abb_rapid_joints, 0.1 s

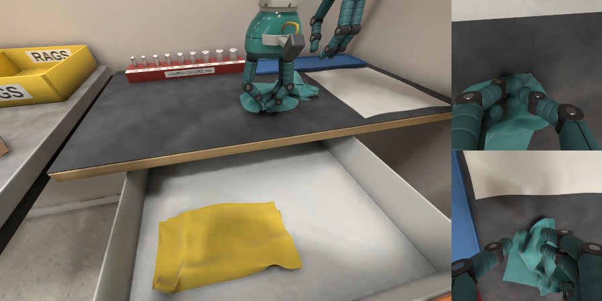R joints 81 62 -72 75 92 -86 -150, 545 -324 937, 0 -1 -100, -100 1 0, 34, tips 0 -26 146, 12 25 146, -12 24 147. L joints 92 -1 -74 47 -98 83 150, 460 -154 868, -1 -1 -100, 11 99 -1, 0, tips 0 -2 142, 12 -13 144, -12 -12 144. Torso joints 485. Base. Head -12 48. Camera 185 -16 1040, 65 -14 -74, -21 -98 0
T_ROB_R: MoveAbsJ [81.1,62.0,-71.5,75.1,91.6,-85.5,-149.5], vmax, fine, tool0;
T_ROB_R: g_MoveTo 33.6;
T_ROB_R: Set_thumb [0.0,-26.1,145.5];
T_ROB_R: Set_index [11.5,24.8,146.4];
T_ROB_R: Set_middle [-11.5,24.3,146.8];
T_ROB_L: MoveAbsJ [92.0,-1.4,-74.5,47.3,-97.7,83.3,150.1], vmax, fine, tool0;
T_ROB_L: g_MoveTo 0.0;
T_ROB_L: Set_thumb [0.0,-2.2,142.2];
T_ROB_L: Set_index [11.5,-12.7,144.4];
T_ROB_L: Set_middle [-11.5,-12.0,144.0];
Set_torso [485.3];
Set_base [0.0,0.0,0.0];
Set_head [-12.0,48.1];

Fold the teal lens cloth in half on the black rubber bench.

T_ROB_R: MoveAbsJ [81.1,61.2,-71.6,74.9,91.4,-85.5,-149.9], vmax, fine, tool0;
T_ROB_R: g_MoveTo 33.5;
T_ROB_R: Set_thumb [0.0,-26.1,145.4];
T_ROB_R: Set_index [11.5,24.9,146.3];
T_ROB_R: Set_middle [-11.5,24.3,146.7];
T_ROB_L: MoveAbsJ [91.1,1.7,-74.7,52.1,-97.5,83.9,149.1], vmax, fine, tool0;
T_ROB_L: Set_thumb [0.0,-26.1,124.2];
T_ROB_L: Set_index [11.5,9.3,133.9];
T_ROB_L: Set_middle [-11.5,7.2,135.1];
Set_base [-0.1,0.0,0.0];
Set_head [-11.9,48.1];
